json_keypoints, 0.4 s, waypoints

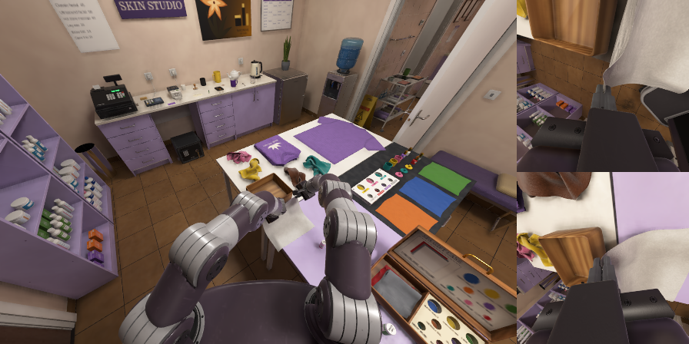R 629 -273 934, 36 24 -90, -77 -46 -44, 6. L 508 -64 934, 37 22 -90, -78 -46 -43, 2. Base. Camera 25 -7 1750, 70 -4 -71, -6 -100 0
{"right": {"points": [585.5, -302.8, 1042.0, 639.3, -267.5, 939.8, 619.1, -279.4, 928.4]}, "left": {"points": [463.3, -90.5, 1042.1, 499.1, -69.3, 929.0, 516.1, -59.3, 938.4]}, "base": [0.0, 0.0, 0.000]}

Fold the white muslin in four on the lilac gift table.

{"right": {"points": [580.8, -306.8, 1027.4, 631.7, -273.5, 923.5, 616.0, -282.8, 914.8]}, "left": {"points": [458.0, -93.7, 1028.5, 493.6, -72.5, 915.5, 509.2, -63.3, 923.9]}, "base": [-0.2, 0.1, 0.001]}
